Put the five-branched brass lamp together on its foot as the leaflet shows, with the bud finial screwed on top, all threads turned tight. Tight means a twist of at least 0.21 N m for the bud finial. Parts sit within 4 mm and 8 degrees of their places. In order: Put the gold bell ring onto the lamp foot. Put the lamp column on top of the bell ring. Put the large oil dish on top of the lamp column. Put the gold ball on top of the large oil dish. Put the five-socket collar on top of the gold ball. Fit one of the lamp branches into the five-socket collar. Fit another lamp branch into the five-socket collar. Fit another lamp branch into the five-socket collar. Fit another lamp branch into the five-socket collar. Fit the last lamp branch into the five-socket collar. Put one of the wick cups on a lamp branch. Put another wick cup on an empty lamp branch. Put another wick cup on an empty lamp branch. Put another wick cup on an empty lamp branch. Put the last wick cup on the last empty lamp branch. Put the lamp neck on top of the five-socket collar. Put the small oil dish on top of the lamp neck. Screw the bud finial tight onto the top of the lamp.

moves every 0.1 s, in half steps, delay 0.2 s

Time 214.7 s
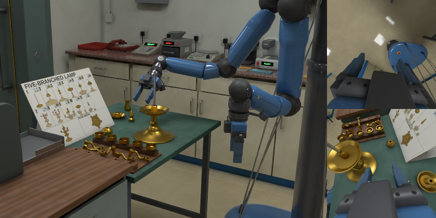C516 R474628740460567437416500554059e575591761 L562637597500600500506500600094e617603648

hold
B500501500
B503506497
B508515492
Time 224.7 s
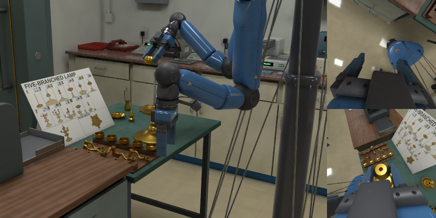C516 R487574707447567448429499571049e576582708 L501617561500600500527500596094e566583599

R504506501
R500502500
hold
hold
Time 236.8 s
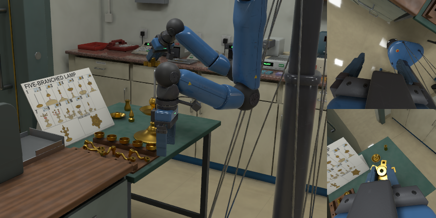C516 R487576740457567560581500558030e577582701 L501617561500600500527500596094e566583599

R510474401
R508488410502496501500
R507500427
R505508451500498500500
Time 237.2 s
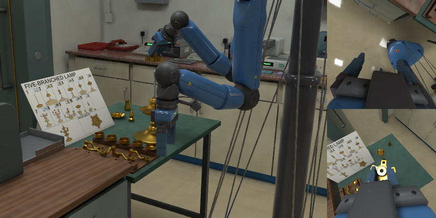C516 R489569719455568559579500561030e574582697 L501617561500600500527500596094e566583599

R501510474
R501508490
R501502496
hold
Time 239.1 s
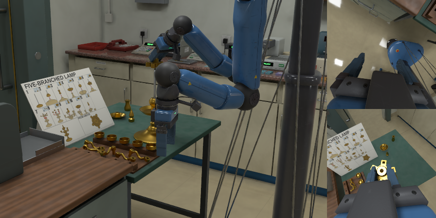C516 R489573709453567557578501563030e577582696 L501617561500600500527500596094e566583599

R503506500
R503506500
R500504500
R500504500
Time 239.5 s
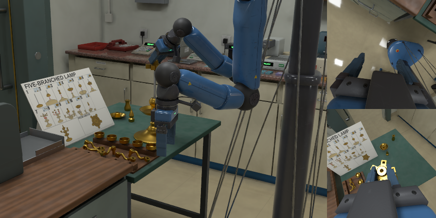C516 R489576709453567557578500563030e579582696 L501617561500600500527500596094e566583599

R501506498
R501506498
R501506498
R503504500
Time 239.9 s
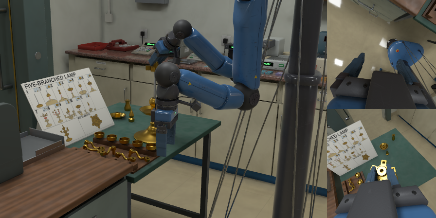C516 R489577709453567557578501563030e580583697 L501617561500600500527500596094e566583599

hold
hold
hold
R500508500
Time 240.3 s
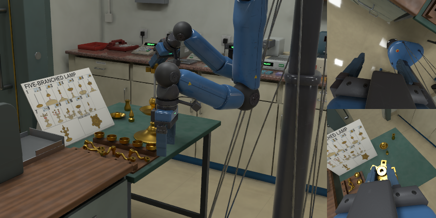C516 R489579709453567557578501563030e580583697 L501617561500600500527500596094e566583599

R500520500
R500540500
R503560500
R503578500
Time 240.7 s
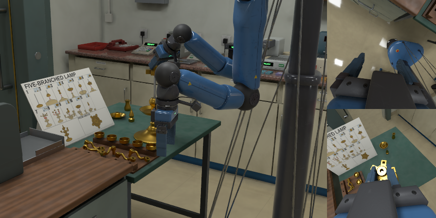C516 R489584709453567557578501563030e583583698 L501617561500600500527500596094e566583599

R500584500
R500574500
R503560500
R503540500
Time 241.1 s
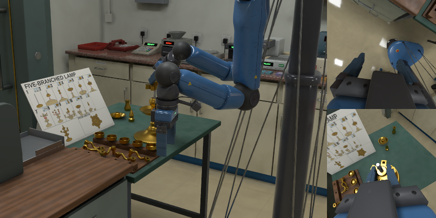C516 R489601709453567558578501563030e590583700 L501617561500600500527500596094e566583599

R502524501
R500512500
R500506500500502500524
R500506500
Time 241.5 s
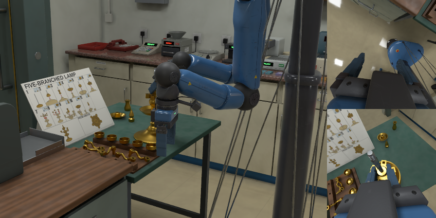C516 R489608709453567558578501563030e591583701 L501617561500600500527500596094e566583599

R500506500500500500500
hold
hold
hold
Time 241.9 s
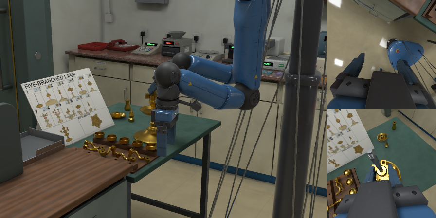C516 R489608709453566558578500562051e591583701 L501617561500600500527500596094e566583599

hold
hold
R505498497 L497502510502500501460
R509492492 L491508523500502503460
R514480483 L478514544502504507460
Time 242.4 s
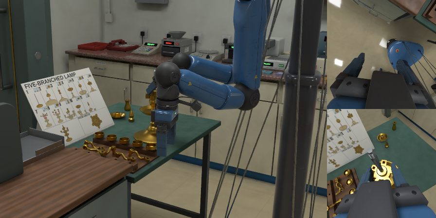C516 R490608709453567558578500563054e591583701 L501617562500600501527500596094e567583600

R521470476 L467518564504504514500
R521468476500494500500 L455522577506506518460
R517468483498486499540 L448524587509508523463
R515466497498472499500 L448524589511510527500
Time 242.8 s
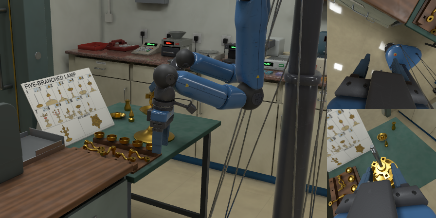C516 R493603704452567557577501564054e593583701 L494621575491600503530500595050e571583600

R516462509498458499500 L454522592512510529500
R519460518500450497500 L462518594512510529500
R522460524500446497500 L469518595513510532500
R522466527498448499500 L479518593514512533500
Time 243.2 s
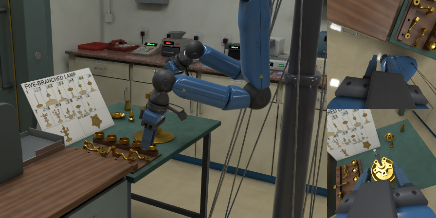C516 R497595705439568540555500583079e604582705 L483626595472595511537500593027e578582599

R522470527498452499500 L489520593515512531500
R521474525501456498500 L498522595515512529500
R519478527501458498500 L504524595515510529500
R521482531500458497500 L507530590516510527500
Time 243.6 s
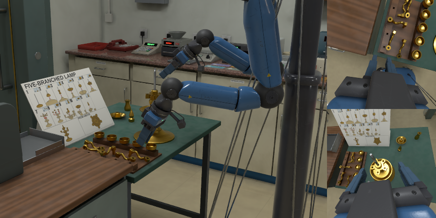C516 R502588711430570515521500598094e616580700 L480631615453585523545500589027e587580595

R526484535500458497500 L505532583516510524500
R530486541501456498500 L500532565513508519500
R534488550501456498500 L492530546507506514500
R542492565501462498500 L490522528504504508500
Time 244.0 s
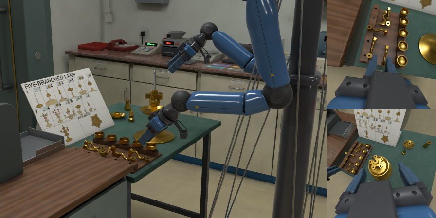C516 R508584719430571492489500599094e611581690 L481638633442573535551500586027e590579588

R547498577501474498500 L491512513
R547500574500486497500 L495506506502500501500
R541496563 L499502502502500501500
R529496543
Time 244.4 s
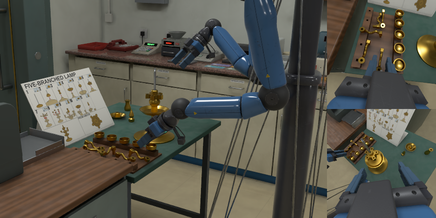C516 R517583734433571478468500595094e597583692 L479641637439570537552500585027e587579587

R518496526
R507498511
hold
hold
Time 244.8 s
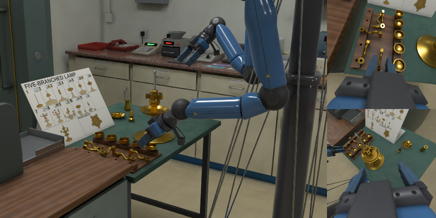C516 R522582741433571477468500595094e594583696 L479641637439570537552500585027e587579587

hold
L497502503
L492506506
L485514511
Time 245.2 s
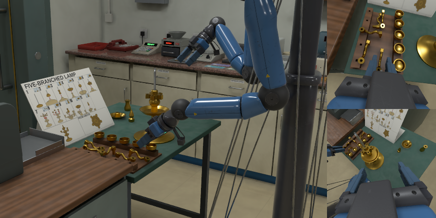C516 R522582741434571478468500595094e594583696 L479641637439570537552500585027e587579587

L477520515498500499500
L473526516
L472530518
L474530518
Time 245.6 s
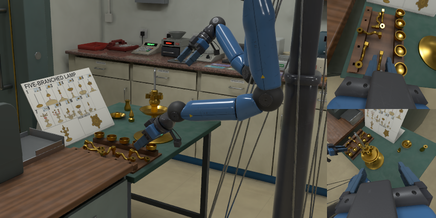C516 R522582741434571478468500595094e594583696 L474646640439571537552500585027e581581589

L478526513
L485518508
L490510505
hold
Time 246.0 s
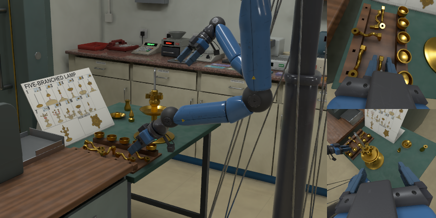C516 R522582741434571478468500595094e594583696 L469652643439571537552500585027e574582592

L499502502
L500500500
hold
hold
hold
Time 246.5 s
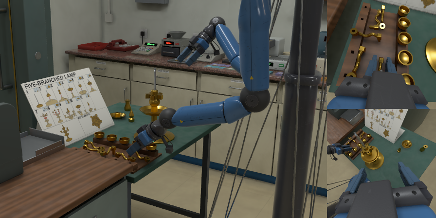C516 R522582741434571478468500595094e594583696 L469652643440571537552500585027e573583592

L500500500500500500473
hold
hold
hold
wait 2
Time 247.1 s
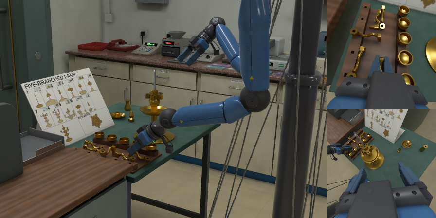C516 R522582741434571478468500595094e594583696 L469652643440571537552500585014e573583592

L500496500
L500490500500502497500
L500478500
L498462499
L503450503
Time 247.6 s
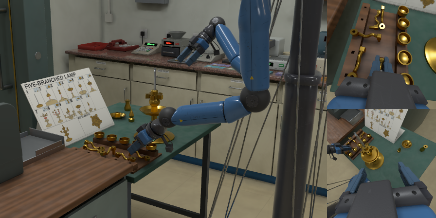C516 R522582741434571478468500595094e594583696 L469650643441571537553500585014e574582592

L505446510498500499500
L510442522497500495500
L517434538496500492500
L523428553495500490500
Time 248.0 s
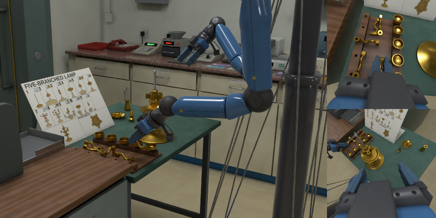C516 R522582741434571478468500595094e594583696 L470638645442573536553500585014e576582590

L528424563495500490500
L530426570493500489500
L533432573493500489500
L533434575493500489500
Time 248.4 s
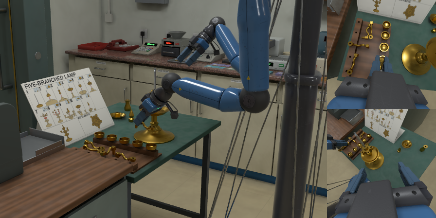C516 R522582741434571478468500595094e594583696 L476622658447578533552500585014e570583590

L535438579493502489500
L537444584493502486500
L538448585493500486500
L538454588492500488500
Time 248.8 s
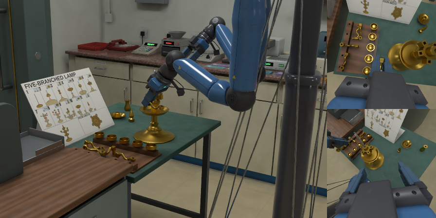C516 R522582741434571478468500595094e594583696 L484609675454584529553500585014e560583600

L541462590493500486500
L540472586493500486500
L536484578493500486500
L529496559493502489500
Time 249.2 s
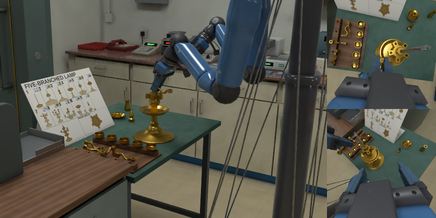C516 R522582741434571478468500595094e594583696 L492601694462589523552500585014e551580617

L520504538496502492500
L512508520497500495500
L504508508
hold
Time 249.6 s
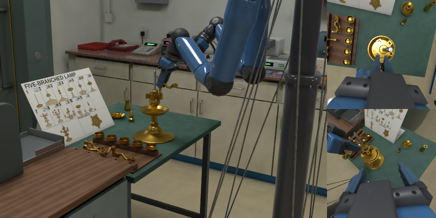C516 R522582741434571478468500595094e594583696 L497601704468593520552500585014e548578626

L500502500501500498500
hold
hold
hold
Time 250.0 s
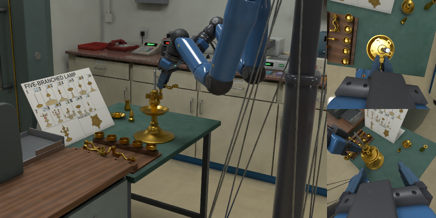C516 R522582741434571478468500595094e594583696 L497602704469593520552499585014e548577626

L501498498
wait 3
L500500500
L500502500499500502500
L501504498
L501506498499498502500
L500506497
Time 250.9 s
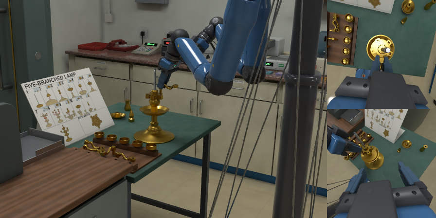C516 R522582741434571478468500595094e594583696 L497603704468593519552500585014e548578626

L501506498
L501508498
L500508500
L500508500
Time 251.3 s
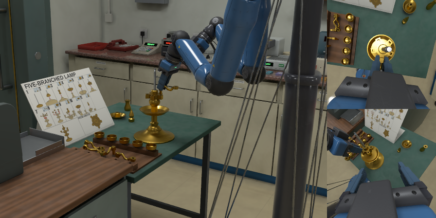C516 R522582741434571478468500595094e594583696 L497604704467593519551501586014e549578625

L500508500
L500508500
L501508498
L501508498
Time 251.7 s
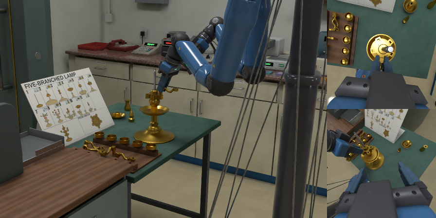C516 R522582741434571478468500595094e594583696 L497606704467593519551501586014e549578624

L500508500
L500506500
L500504500
hold
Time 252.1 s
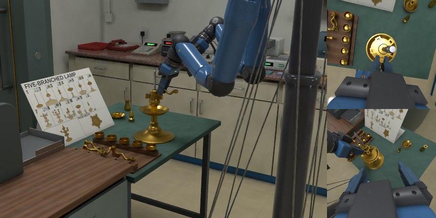C516 R522582741434571478468500595094e594583696 L497608704467593519551501586014e549578624

L501502498
L501500498
hold
hold
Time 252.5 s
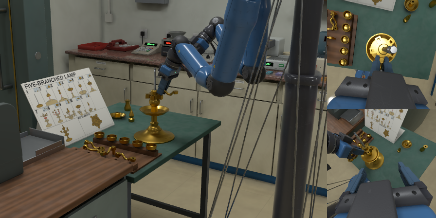C516 R522582741434571478468500595094e594583696 L497609704467593519551501586014e549578624

L500500500500500500514
hold
hold
hold
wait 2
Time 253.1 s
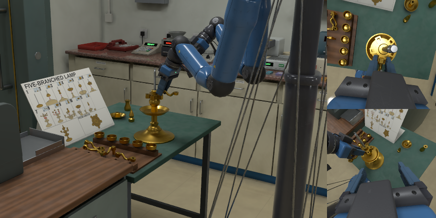C516 R522582741434571478468500595094e594583696 L497609704467593519551501586028e549578624

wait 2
L504492498
L507484495
L511468493
L516454490
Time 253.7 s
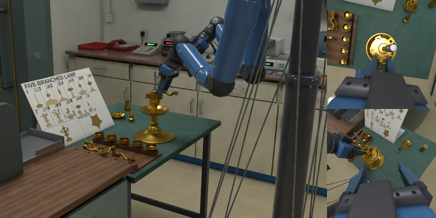C516 R522582741434571478468500595094e594583696 L498607703467592519551501586028e549578624

L518442481
L516438472500500500497
L507450458
L494470442
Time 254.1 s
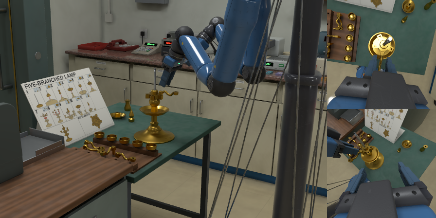C516 R522582741434571478468500595094e594583696 L501595699467592520552500586028e550579623

L481490424
L469506410
L461518404
L458522404
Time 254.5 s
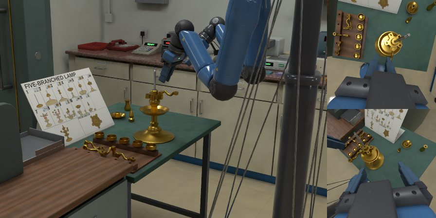C516 R522582741434571478468500595094e594583696 L498592684467592520552500586025e552581614

L463518411
L471512423
L480506446
L486502467
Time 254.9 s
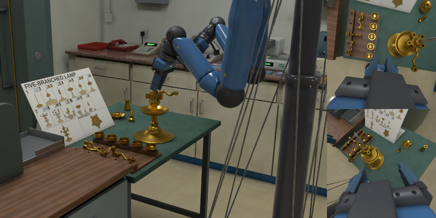C516 R522582741434571478468500595094e594583696 L490596664468592520552500586025e556583603

L487506481497496500500
L480514486497490497500
L464522480496478492500
L450528473493466486500
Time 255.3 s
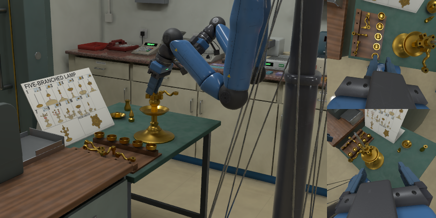C516 R522582741434571478468500595094e594583696 L486598658467593518549501587025e557583602

L441530468491454482500
L439528467494446479500
L442528466497444476500
L448530469499442476500
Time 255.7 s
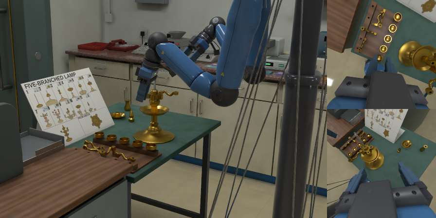C516 R522582741434571478468500595094e594583696 L474604652477597504518500598025e547581608

L451534471501442477500
L453536476502442479500
L454542477505442478500
L454546480510444479500
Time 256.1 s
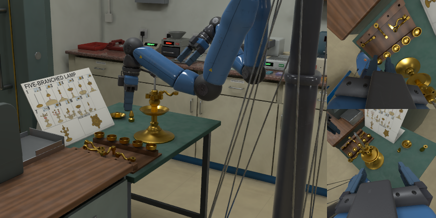C516 R522582741434571478468500595094e594583696 L463612645495600498474500596025e533577612

L456550481514444480500
L457554482516444482500
L462560486516444485500
L464560490514448486500
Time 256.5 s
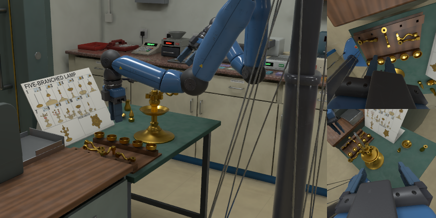C516 R522582741434571478468500595094e594583696 L453624641510599509435500576025e522573610

L473552495513456490500
L483540499512466495500
L492526501508480496500
L496512502504490498500
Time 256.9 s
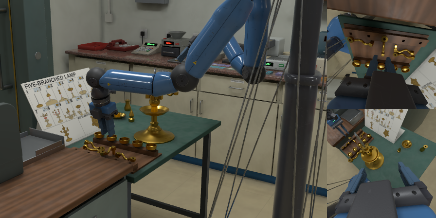C516 R522582741434571478468500595094e594583696 L447635640514596523414501550025e516570608

L499504502502496501500
hold
hold
L501500498500500500500
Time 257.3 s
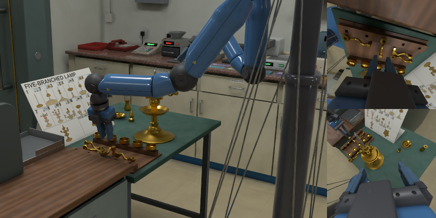C516 R522582741434571478468500595094e594583696 L446637640513596525411500546025e516570608

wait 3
L502506504
L505516507500498500500
L507530511497498500500
L507544514
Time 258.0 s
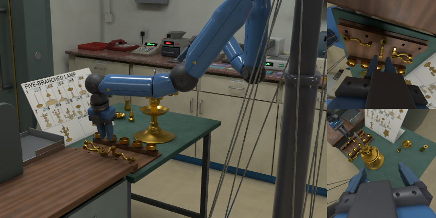C516 R522582741434571478468500595094e594583696 L446638640513596525411500546025e516570608

L507548514
L507546511
L505534510
L503520505
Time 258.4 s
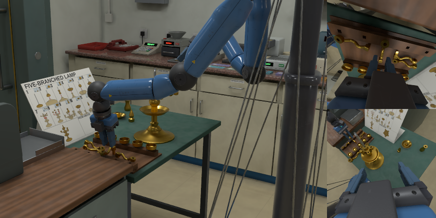C516 R522582741434571478468500595094e594583696 L448648643513596524411501545025e514569610

L502510501
L502502501
hold
L500500500500498500500
